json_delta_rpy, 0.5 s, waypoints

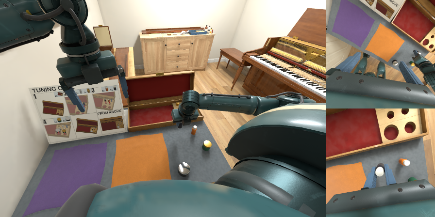R 400 -316 106, 26 -9 -96, -32 -95 0, 23. L 415 -28 371, 0 0 -100, 0 -100 0, 110. Base. Camera 100 -41 593, 63 -36 -69, -50 -87 0

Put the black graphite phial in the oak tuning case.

{"right": {"position": {"x": 133.2, "y": -116.3, "z": 3.1}, "rotation": {"roll": 0.0, "pitch": -0.3, "yaw": -0.1}, "grip": 0.15}, "left": {"position": {"x": 0.2, "y": -0.1, "z": -0.1}}, "base": {"forward": -0.1, "left": -0.1, "turn_left": 0.0}}
